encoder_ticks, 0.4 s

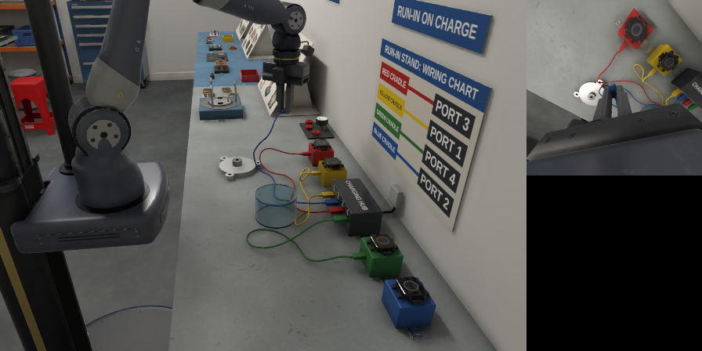R joints -21 30 80 1 70 -34, 490 165 1027, -1 1 -100, 81 -58 -1, 12. Torso joints 508. Base. Camera 305 -851 1379, 11 87 -47, 99 -13 0
1814,2387,2960,2057,2847,1662,12,508,0,0,2048

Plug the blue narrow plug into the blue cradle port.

1956,2375,2972,2053,2850,1628,0,508,0,0,2048
